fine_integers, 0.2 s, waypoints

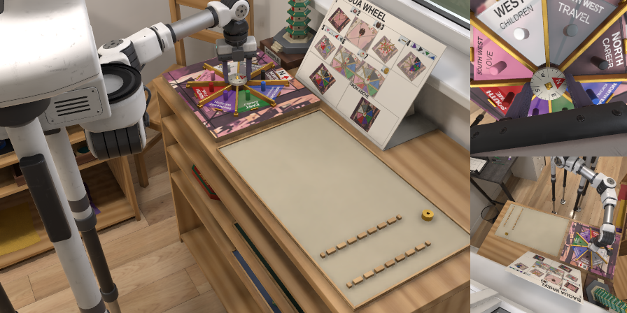R 622 480 54, -1 -1 -100, 99 -15 -1, 56. Base. Camera 243 -871 939, 19 74 -65, 96 -29 -4
62154,47983,5369,-23812,-20486,183,5590,0,0,0

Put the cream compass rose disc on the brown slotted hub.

62249,48026,5362,-23813,-20486,177,6890,-9,4,-1
